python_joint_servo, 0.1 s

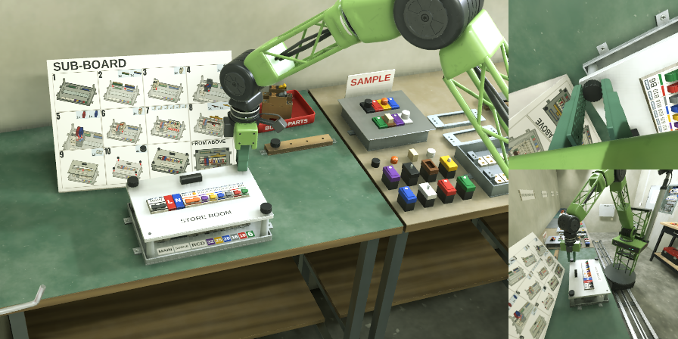R joints 0 40 92 0 48 141, 915 8 77, 0 1 -100, -63 77 0, 23. Torso joints 566. Base. Camera 176 1213 1165, 40 -68 -61, -84 -54 5
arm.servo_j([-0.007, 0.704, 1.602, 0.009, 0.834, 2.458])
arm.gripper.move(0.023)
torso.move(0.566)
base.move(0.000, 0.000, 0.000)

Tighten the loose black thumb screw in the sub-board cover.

arm.servo_j([-0.008, 0.706, 1.596, 0.001, 0.842, 2.814])
arm.gripper.move(0.010)
